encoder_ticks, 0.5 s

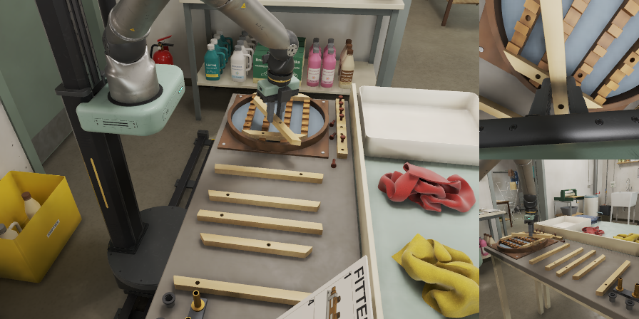R joints 46 47 57 119 -52 49 -83, 464 0 90, -7 3 -100, 80 60 -4, 20. Torso joints 549. Base. Camera 545 -972 703, -15 77 -62, 98 17 -2
2573,2588,2701,3404,1460,2605,1100,20,549,0,0,2048

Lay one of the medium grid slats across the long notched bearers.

2472,2547,2631,3396,1580,2544,1481,0,550,0,0,2048
